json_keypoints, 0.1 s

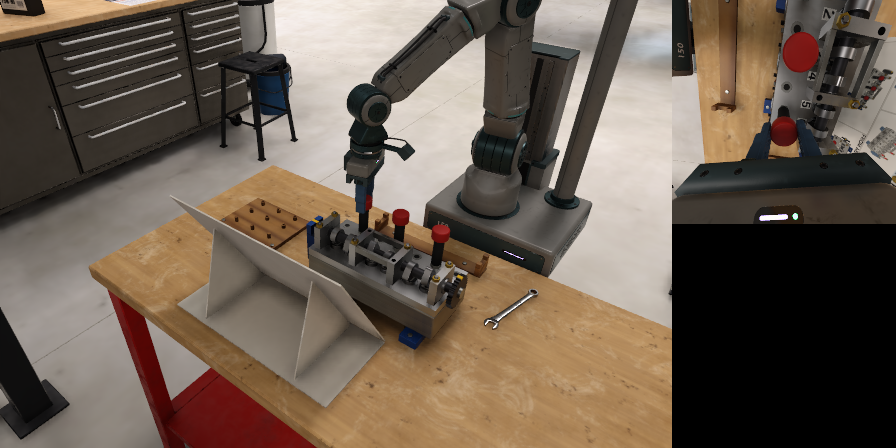R 439 -136 185, 1 0 -100, 96 29 1, 35. Base. Camera 1190 402 783, -63 -52 -58, -64 77 0
{"arm": {"points": [437.8, -136.4, 304.8, 413.2, -143.9, 184.4, 465.6, -128.2, 185.1]}, "base": [0.0, 0.0, 0.000]}

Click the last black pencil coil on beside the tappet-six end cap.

{"arm": {"points": [438.2, -137.3, 307.7, 417.9, -143.5, 187.5, 460.9, -130.6, 187.9]}}
